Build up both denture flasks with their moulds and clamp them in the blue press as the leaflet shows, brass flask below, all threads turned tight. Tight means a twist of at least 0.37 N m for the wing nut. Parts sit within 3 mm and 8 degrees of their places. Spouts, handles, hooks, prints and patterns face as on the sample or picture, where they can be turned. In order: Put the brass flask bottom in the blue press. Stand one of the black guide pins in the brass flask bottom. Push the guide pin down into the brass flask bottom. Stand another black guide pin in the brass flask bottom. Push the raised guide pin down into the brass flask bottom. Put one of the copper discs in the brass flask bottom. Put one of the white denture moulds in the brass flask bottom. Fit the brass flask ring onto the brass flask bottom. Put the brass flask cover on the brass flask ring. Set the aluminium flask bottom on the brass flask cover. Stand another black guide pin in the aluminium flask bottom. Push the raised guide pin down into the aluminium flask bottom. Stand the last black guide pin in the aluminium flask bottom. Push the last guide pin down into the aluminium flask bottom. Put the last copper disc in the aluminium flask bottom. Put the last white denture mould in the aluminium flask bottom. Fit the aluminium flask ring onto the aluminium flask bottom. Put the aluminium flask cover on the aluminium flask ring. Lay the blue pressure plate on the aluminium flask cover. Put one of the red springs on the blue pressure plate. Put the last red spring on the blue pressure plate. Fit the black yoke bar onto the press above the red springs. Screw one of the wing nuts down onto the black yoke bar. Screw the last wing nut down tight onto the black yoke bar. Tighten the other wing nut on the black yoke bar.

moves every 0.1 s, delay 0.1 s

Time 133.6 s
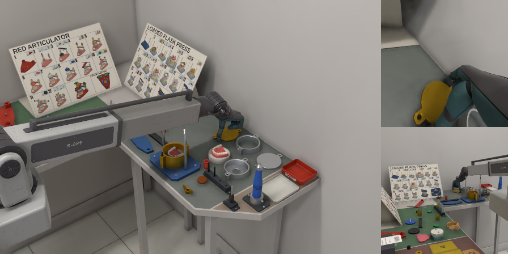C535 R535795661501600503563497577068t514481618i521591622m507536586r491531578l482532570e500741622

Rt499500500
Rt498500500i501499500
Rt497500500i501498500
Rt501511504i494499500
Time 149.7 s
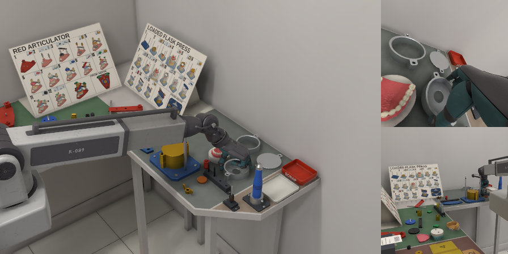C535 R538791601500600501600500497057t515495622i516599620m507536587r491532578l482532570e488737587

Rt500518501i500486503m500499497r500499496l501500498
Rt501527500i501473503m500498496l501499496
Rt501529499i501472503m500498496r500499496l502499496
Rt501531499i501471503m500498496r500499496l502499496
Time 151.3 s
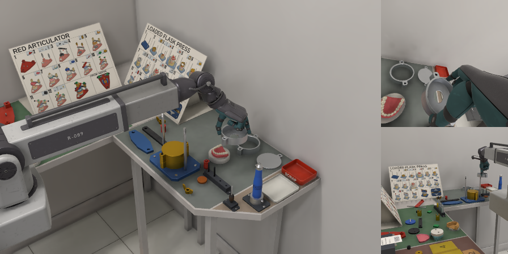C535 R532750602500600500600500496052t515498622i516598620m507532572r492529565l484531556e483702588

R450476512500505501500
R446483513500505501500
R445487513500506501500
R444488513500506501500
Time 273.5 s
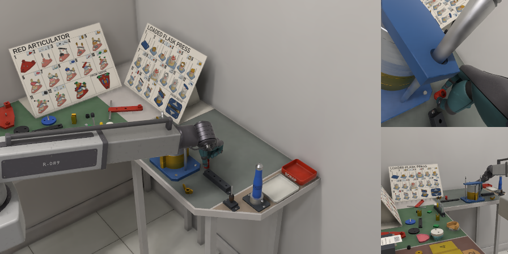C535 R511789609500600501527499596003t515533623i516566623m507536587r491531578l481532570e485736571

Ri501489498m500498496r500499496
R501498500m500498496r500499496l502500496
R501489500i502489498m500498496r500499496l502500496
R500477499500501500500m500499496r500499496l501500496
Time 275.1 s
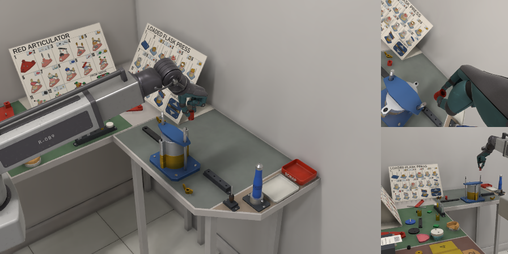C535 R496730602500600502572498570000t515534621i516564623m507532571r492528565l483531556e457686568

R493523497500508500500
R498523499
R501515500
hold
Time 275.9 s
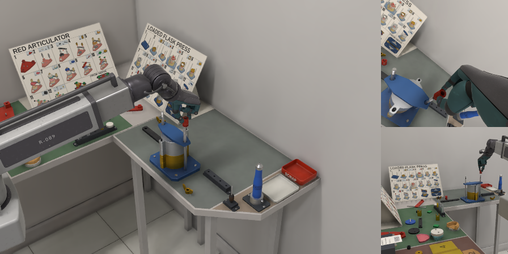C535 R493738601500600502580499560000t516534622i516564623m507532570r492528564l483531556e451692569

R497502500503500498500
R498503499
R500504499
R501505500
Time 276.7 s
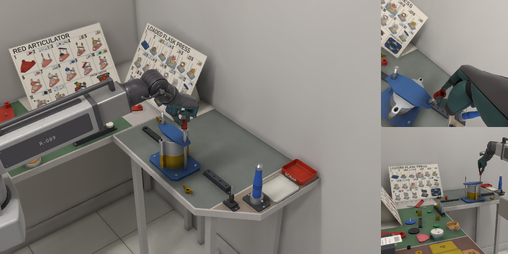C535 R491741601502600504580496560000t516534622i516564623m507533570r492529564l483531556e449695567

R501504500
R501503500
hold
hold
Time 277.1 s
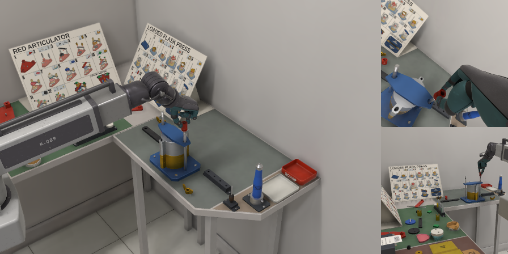C535 R492742601502600504580496560000t516534622i516564623m507533570r492529564l483531556e449697567

hold
R500509499
R500519499
R501525500
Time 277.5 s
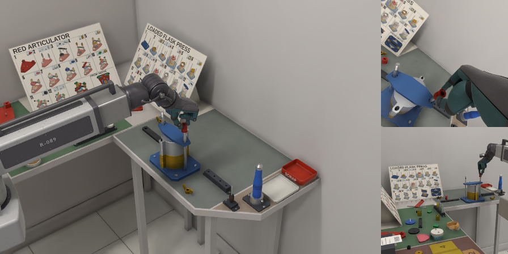C535 R491745601502600504580496560000t516534622i516564623m507533570r492529564l483531556e449698567

R501525500
R500518500
R500511500
R501505500
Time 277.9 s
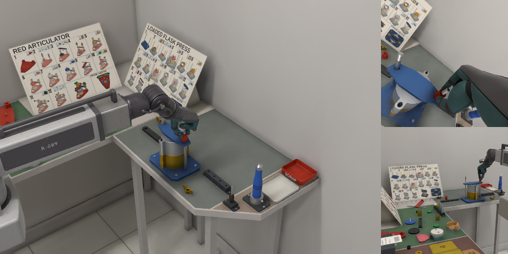C535 R491754601502600504580496560000t516534622i516564623m507533570r492529564l483531556e449706567

hold
hold
Rt501508497i501492498
Rt500503499i500497499r500500499
Rt500499500i500501500r500500499l499500500
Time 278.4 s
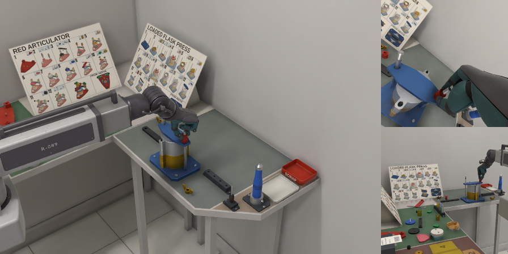C535 R491754601502600504580496560000t516534622i516564623m507533570r492529564l483531556e449707567

Rr499500500l499500500
R501500500t500499500r499500500l501500500
Rt500499500i500501500r500500501l501500500
Rt500497500i499503500r501500500
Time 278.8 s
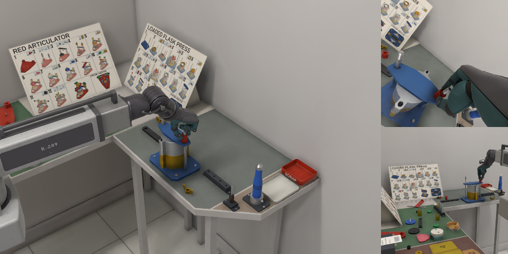C535 R491754601502600504580496560002t516532622i516566623m507533570r492529564l482531556e449707567

Rt500493500i500506500m500500504r500500503l500500502
Ri500504500m500501505r500501507l500500508
Rt499495500i500502500m500502511r499501506l500500506
Rt499498500m500501506l500501509
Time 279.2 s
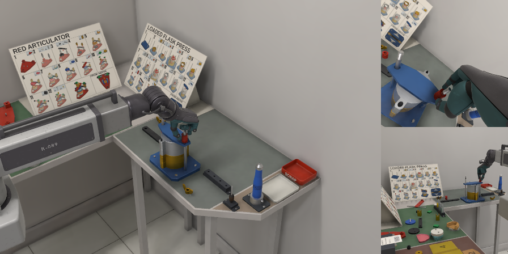C535 R491754601502600504580496560010t516527622i516571623m507533573r492529568l483531559e449707567

Rm500501504r500501503l500501505
Rm500501503r500501503l500501505
Rr500501503l500502504
R501498500m500501503r499501503l500501502
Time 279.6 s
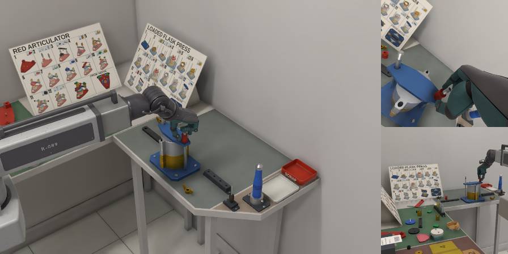C535 R491754601502600504580496560013t515525622i515571623m507534581r492530574l482531567e449707567

R501489500m499501503r499501503l500501502
R501478499m499501503l500500502
R500464499m500501503r500500501
R500455503500501500500
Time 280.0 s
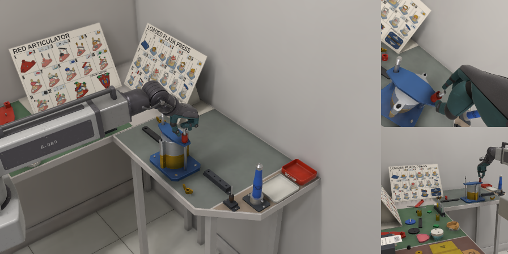C535 R491748601502600504580496560014t515525622i515571623m506536584r491532578l482532569e449703567

R495466519500504500500m500501502l501500501
R489484537499506500500
R485500549499508501500
R483508554500509501500
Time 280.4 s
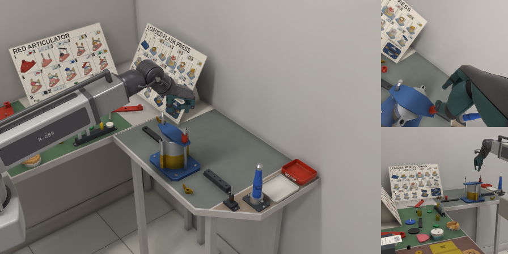C535 R488736611502600503584496555014t515525622i515571623m506537586r491531578l482532570e447692575

R483511555500509501500
R483511556500509501500
R484512554499509501500
R483513554499509500500
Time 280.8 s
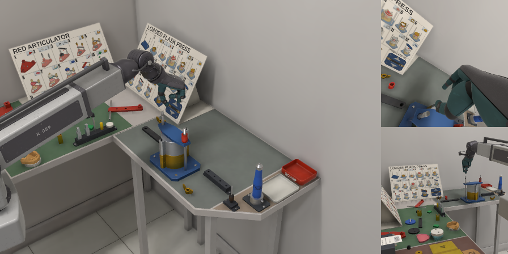C535 R481741634501600502590498543014t515525622i515571623m506537587r491531578l482532570e440694597

R483515553500509500500
R484520550500509501500
R486530545500508501500
R489538538500506501500
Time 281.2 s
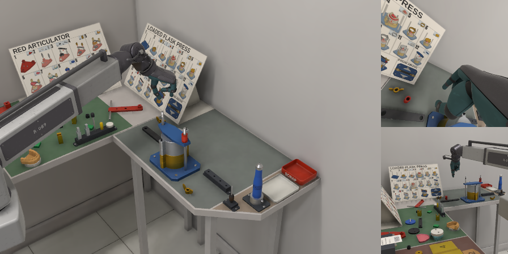C535 R474748656501600501595499530014t515525622i515571623m506537587r491531578l482532570e434699621

R493547526500504501500
R496553516500503500500
R498553507
R500551502
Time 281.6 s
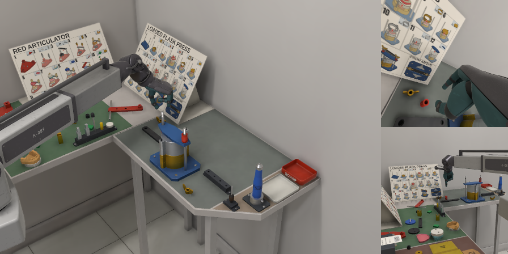C535 R471769666500600500597500524014t515525622i515571623m506537587r491531579l482532570e431715635

R501541499
R501527499
R501513499
hold
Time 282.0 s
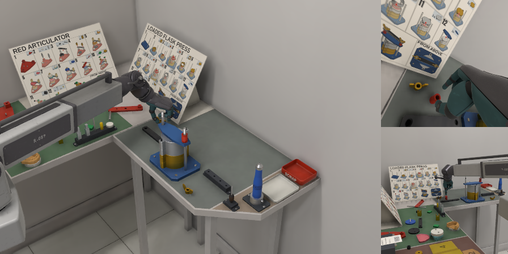C535 R471784666501600500597499524014t515525622i515571623m506537587r491531579l482532570e431730635

hold
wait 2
R501505499501500501500
R500511498
R501514498
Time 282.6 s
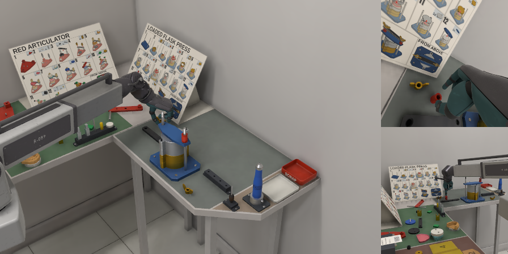C535 R471785666500600501597500525014t515525622i515571623m506537587r491531579l482532570e431731635

R501512499
R501507500
hold
hold
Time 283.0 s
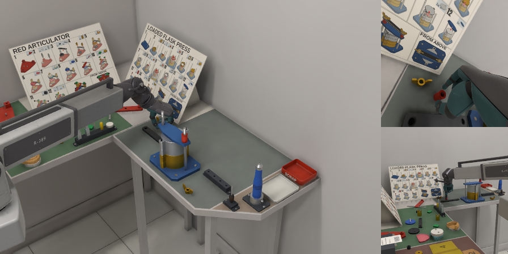C535 R471790666500600501597500525014t515525622i515571623m506537587r491531579l482532570e431736635

R501500499
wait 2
Rt500503500
Rt500507500i500497500
Rt500510500i500493500
Rt500504500i500491499
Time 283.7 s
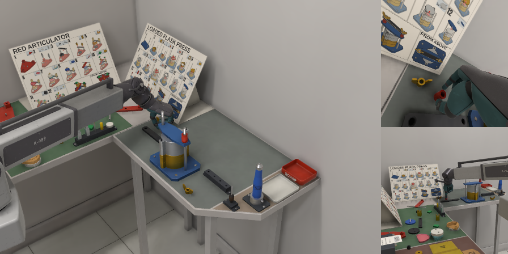C535 R471790666500600501597500525009t515529622i515569623m506537587r491531579l482532570e431736635

Rt500504500i501492499
Rt500501499i500501500
Rt501507498i500499500m500499499r500499498l500500499
Rt501511496i501494499m500498496r500499496l501499497
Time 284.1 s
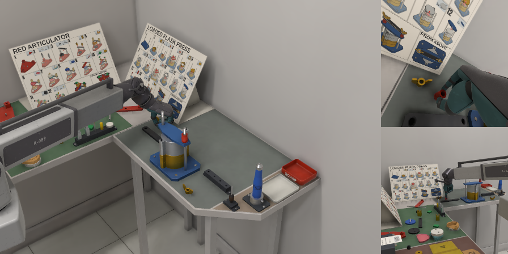C535 R471790666500600501597500525004t515532622i516565623m506537587r491531578l482532570e431736635

R501495500t501510496i501489498l502499496
R501485500t501509497i502488498m500498496r500499496l502500496
R501472498m500498496r500499496l502500496
R501459496500499500500t501510497i502488497m500498496r500499496l501499496
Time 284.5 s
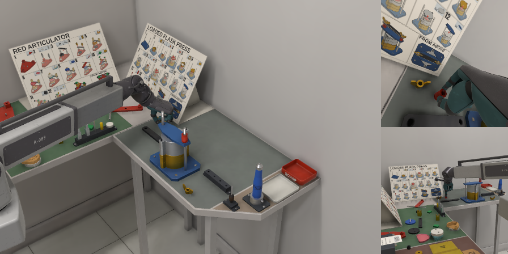C535 R471786666500600501597500524000t516534621i516564623m506534582r491530575l483531565e431734635

R501451492500498500500t501512497i501490498m501499496r500499496l501499496
R501449487500496500500t501512496m501499496r500499496l500499496
R502450480500494500500m500499496r500499496
R503453473500493500500i502489497m500499496r500499496l500500498
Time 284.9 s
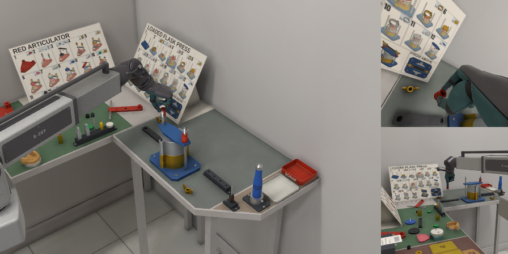C535 R471766662500600501596500529000t516534622i516564622m507533577r492529570l484530560e431717631

R503456466500491500500m500499496r500499496l500501498
R503462461500489501500
R504465457500488501500m500500497r500500496
R504467455500487500500
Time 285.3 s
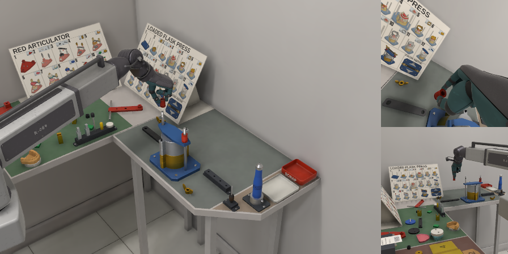C535 R471748648500600502591500542000t516535621i516564622m507531573r492528567l483531557e432702615

R504469455500487500500
R504472457500488500500m500501498r500501498
R503483467500491500500
R502502483500495500500
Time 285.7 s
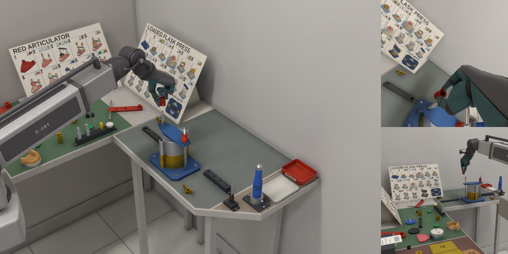C535 R472735630500600502582499557000t516535621i516564622m507532570r492528565l483531557e434691595

R502512494
hold
R501502500
hold
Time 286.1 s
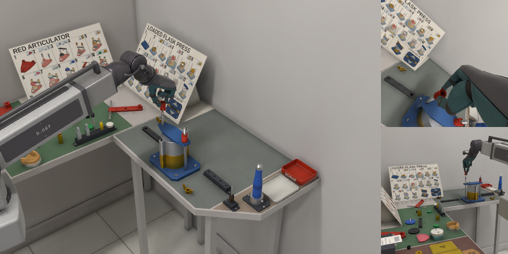C535 R473738627500600502580499560000t516535621i516564622m507533570r492529565l483531557e435692590

hold
R500501500499500500500
R499502500499500499500
R499503500499500499500
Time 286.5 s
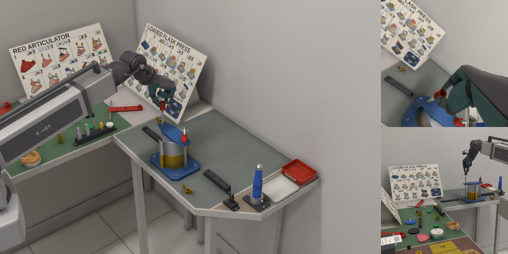C535 R472738627500600501580500560000t516535621i516564622m507533570r492529565l483531557e435692590

R499505499
R500506499
R501506500
R501505500
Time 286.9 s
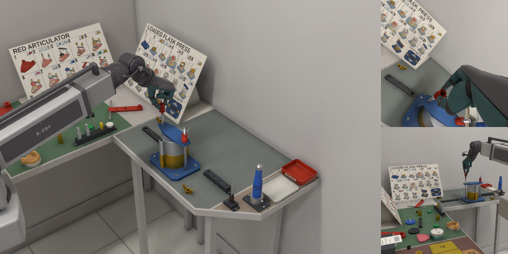C535 R472741627501600500580499560000t516535621i516564622m507533570r492529565l483531557e434694590

R501505500
R501504499
hold
hold
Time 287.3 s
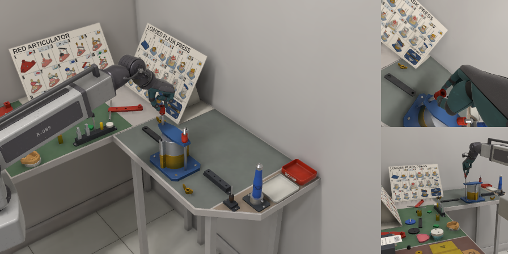C535 R472742627501600500580499560000t516535621i516564622m507533570r492529565l483531557e434696591

R501500500
hold
R501505500
R501514500
R501522499
R501525499
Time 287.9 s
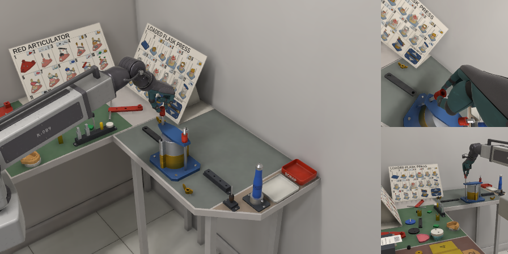C535 R472745627501600500580499560000t516535621i516564622m507533570r492529565l483531557e434698591

R501522499
R501515500
R501507500
hold
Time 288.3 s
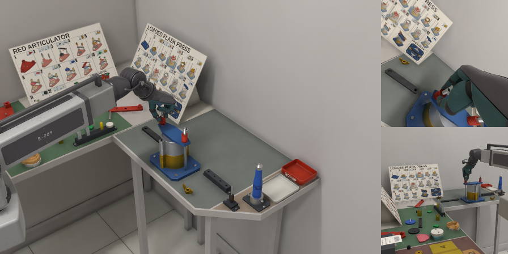C535 R472754627501600500580499560000t516535621i516564622m507533570r492529565l483531557e434705590

hold
Rt501508497i500491498
Rt500503499i500497499r500500499
Rt500499500i500501500r500500501l500500501
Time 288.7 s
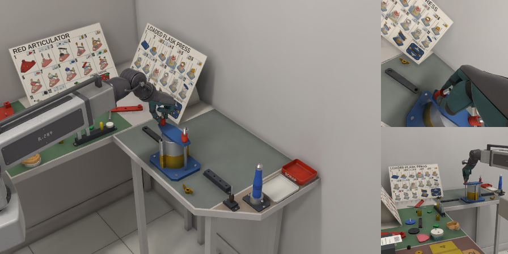C535 R472754627501600500580499560000t516534621i515565622m507533570r492529565l483531557e434706590

Rr499500500l499500500
Rt500499500i501500500r500500499l500500499
Rt500499500i500501500r500500499l501500500
Rt500498500l501500500
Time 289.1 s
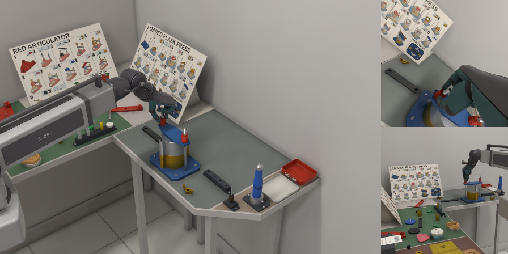C535 R472754627501600500580499560002t515533622i516566622m507533570r492529565l483531556e434706590

Ri500501500
Ri500501500m500500502r500500501l500500502
Rt500495500i500503500m500500506r500501506
R501498500t500495500i499503500m500500509l500500509
R501491500m499502508l500499508
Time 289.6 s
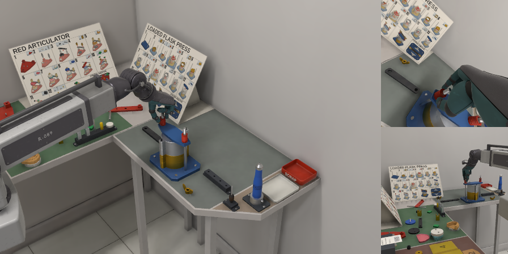C535 R472754627501600500580499560005t515530622i516568622m507533572r492529567l483531558e434706590

R500485503t500498500i499500500m499501505r499502507l500501509
R495491516m500501503r499502506l500501505
R491503531500499500500m500501503r500501503l500502504
R488516540m500501503r500500502
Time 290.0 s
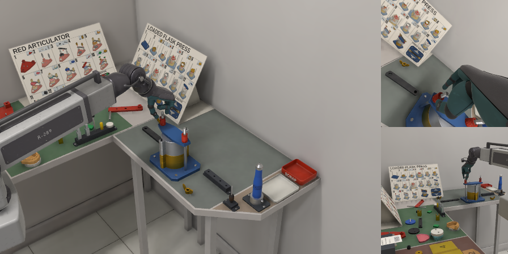C535 R471750630501600500580499560011t515526622i515570622m506534580r491531576l483531567e433702593

R487524542m500501503r500500501l500501502
R488531539m500501503l500501502
R490537534501499501500m500501503
R493543526m500501503
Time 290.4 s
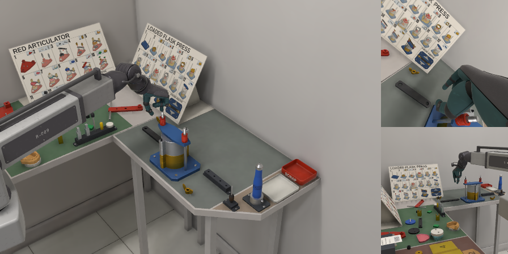C535 R466760647501600500580499560011t515526622i515570622m507535584r491531578l482532569e430710608

R495547519m500501502l500500501
R497546512
R498543506
R500534501
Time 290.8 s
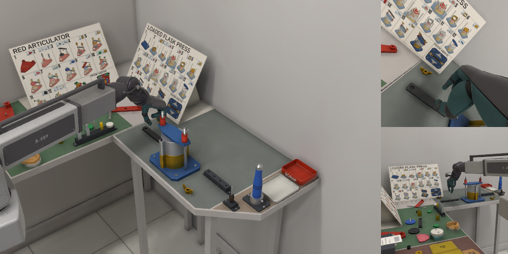C535 R463778656500600500579500561012t515526622i515570622m507536586r491531578l482532570e428726616

R501522499
R501510499
hold
R501500500
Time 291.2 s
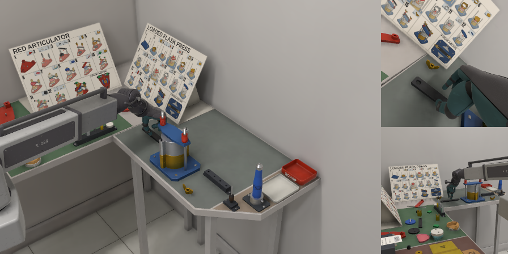C535 R463789656500600501579500561012t515526622i515570622m507536586r491531578l482532570e428735617

hold
R501501499
R502507499
R502513499
R502514500
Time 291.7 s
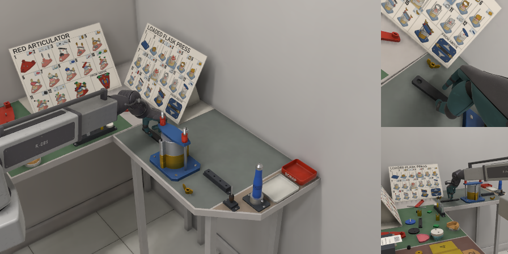C535 R463791656500600501579500561012t515526622i515570622m507536586r491531578l482532570e428736617

R501511499
R501506499
Rt500499501
hold
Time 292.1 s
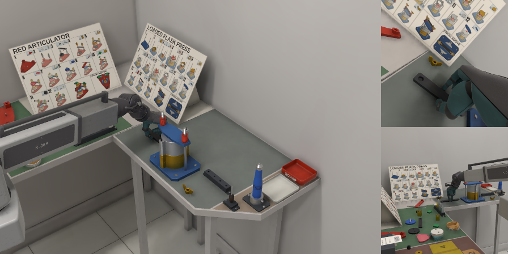C535 R463794656500600501579500561011t515527621i515570622m507536586r491531578l482532570e429739617

hold
Rt499498501
hold
Rt500501501i500502501
Rt500502501i500500501
Rt500503501i500498500
Rt500504500i501493499
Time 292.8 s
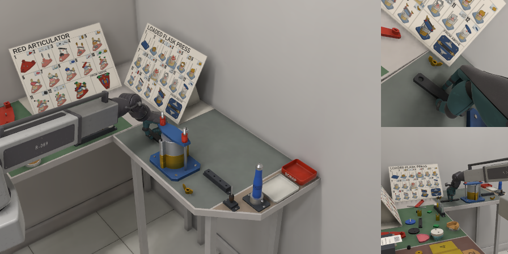C535 R463794656500600501579500561011t515528622i515571623m507536587r491531578l482532570e429739617

Ri501493499
Rt500504500i500497500
Ri500505501
Rt500503499i500502500
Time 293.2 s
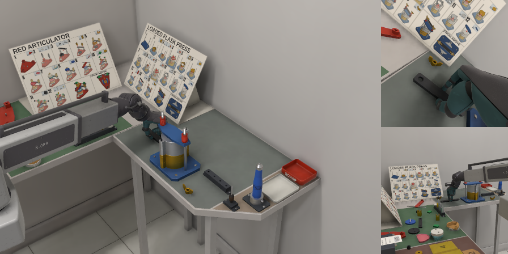C535 R463794656499600501579500561008t515528622i515565623m507536587r491531578l482532570e429739617

Rt501510497i501494499m500499497r500499497l501500498
Rt501516495i502485497m500498496r500499496l501499496
R502505500t502518494i502485496m500498496r500499496l502499496
Rt502518494m500498496r500499496l502499496
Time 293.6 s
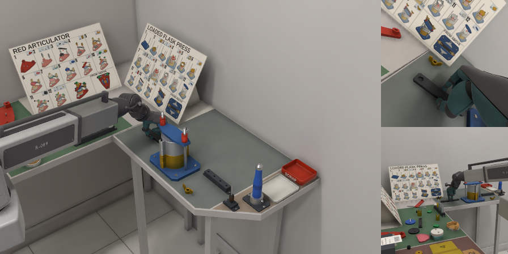C535 R463794656499600501579500561005t515529621i516563622m507535584r492531576l482532567e429739617

Rm500498496r500499496l502500496
Rm500499496r500499496l501499496
Rm500499496r500499496l501499496
Rm500499496r500499496l500499496
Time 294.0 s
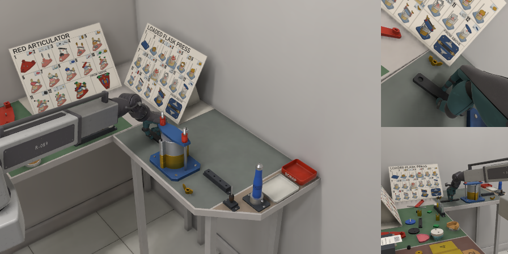C535 R463794656499600500579500561004t515529621i516563622m507533579r492529572l484531562e429739617

Rm500499496r500499496
R502503500m500499496r500499496
R502500500m500500496r500500496l500501499
R502497500
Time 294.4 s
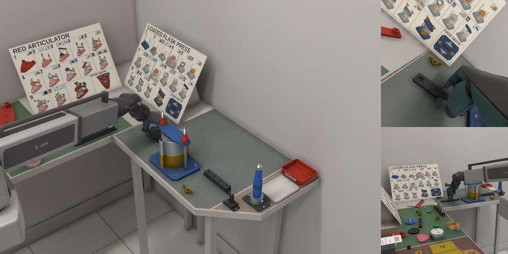C535 R463794656499600500579500561003t515530621i516563622m507532574r492528568l483530558e429739617

R502494500
R501488500t501516495i502486497m500500497r500500497l500500499
R501481499
R501469499
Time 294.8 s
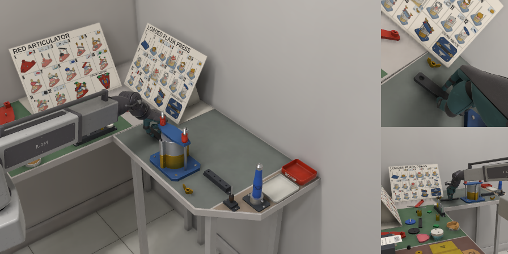C535 R463791656500600501579500561002t515532621i516566623m507532571r492528565l483531557e429737617

R501457499t502514495i502483496r500501498
R501449499
R501446499
R501445499
